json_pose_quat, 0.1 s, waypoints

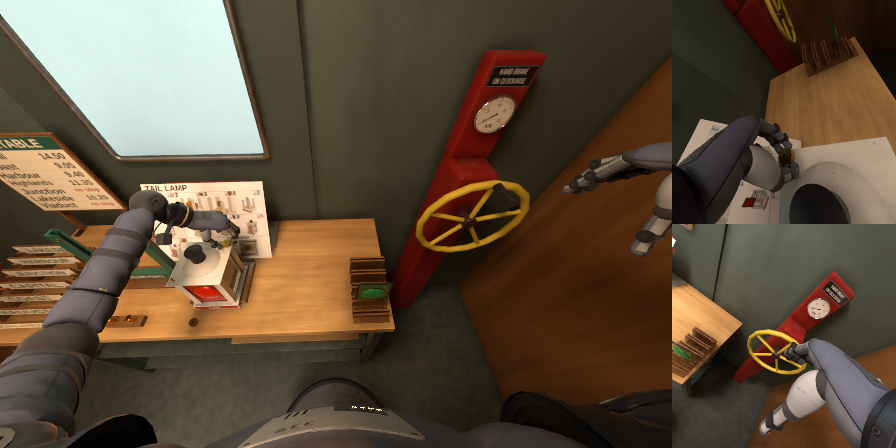R 328 -398 533, 0 0 -100, 100 0 0, 96, tips 15 -12 123, 21 106 124, 4 106 125, -13 107 122, -28 104 102. L 552 326 194, -1 1 -100, -40 92 1, 22, tips 20 -29 124, 24 -66 125, 6 -66 124, -10 -40 62, -21 -39 56. Base. Camera 125 -1 769, 65 -3 -76, -5 -100 0
{"right": {"position": [0.328, -0.398, 0.533], "rotation": [0.000, 0.707, 0.707, 0.000], "gripper": 0.096, "thumb": [0.015, -0.012, 0.123], "index": [0.021, 0.106, 0.124], "middle": [0.004, 0.106, 0.125], "ring": [-0.013, 0.107, 0.122], "little": [-0.028, 0.104, 0.102]}, "left": {"position": [0.552, 0.326, 0.194], "rotation": [0.006, 0.202, -0.979, -0.005], "gripper": 0.022, "thumb": [0.020, -0.029, 0.124], "index": [0.024, -0.066, 0.125], "middle": [0.006, -0.066, 0.124], "ring": [-0.010, -0.040, 0.062], "little": [-0.021, -0.039, 0.056]}, "base": [0.000, 0.000, 0.000]}

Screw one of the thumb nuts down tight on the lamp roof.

{"right": {"position": [0.330, -0.401, 0.532]}, "left": {"position": [0.552, 0.324, 0.193], "rotation": [0.004, 0.602, -0.798, 0.001], "thumb": [0.020, -0.031, 0.124], "middle": [0.006, -0.067, 0.124], "little": [-0.021, -0.040, 0.057]}, "base": [0.000, 0.000, 0.001]}
